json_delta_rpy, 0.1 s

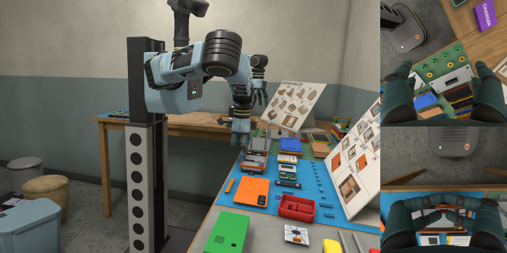R 324 -93 27, 0 0 -100, 1 100 0, 0, tips 19 -7 108, 19 7 108, -19 11 110, -19 -11 110. L 331 370 154, 0 0 -100, 50 87 0, 112, tips 19 66 131, 19 -66 131, -19 -66 131, -19 66 131. Base. Camera 448 -1014 321, -32 92 -21, 94 33 1

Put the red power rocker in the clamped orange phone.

{"right": {"position": {"x": -0.8, "y": -0.5, "z": -3.0}}}
